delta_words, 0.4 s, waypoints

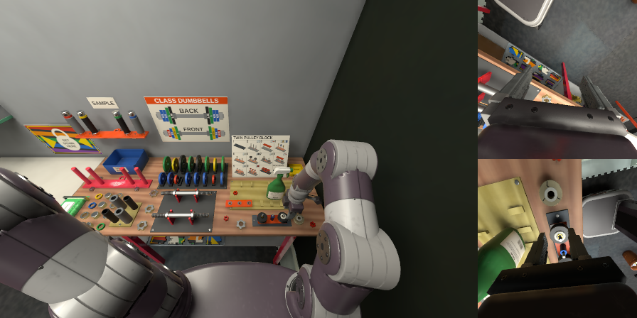R 234 701 359, -1 100 1, -1 1 -100, 41. L -402 638 141, 1 100 0, -91 1 -42, 94. Base. Camera 1541, 0 70 71, 100 0 0

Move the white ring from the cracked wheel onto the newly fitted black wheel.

R right 66 down 33 away 2 tipright 1 L right 0 tipaway 0 B500500500
